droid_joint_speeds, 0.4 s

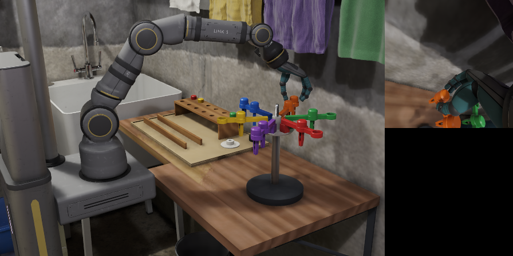R joints 17 26 -6 72 -3 45 10, 588 -203 245, 1 1 -100, 87 -50 0, 33, tips 13 16 104, 18 62 106, 4 62 105. Torso joints 502. Base. Camera -302 -1188 632, 45 82 -34, 87 -49 -3

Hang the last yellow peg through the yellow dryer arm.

[-0.17, -0.08, -0.03, -0.07, -0.11, 0.16, 0.18, 0.58, 0.000, 0.000, 0.000, 0.000, 0.000, 0.000, 0.000, 0.000, 0.000, 0.000, 0.000, 0.000, 0.000]
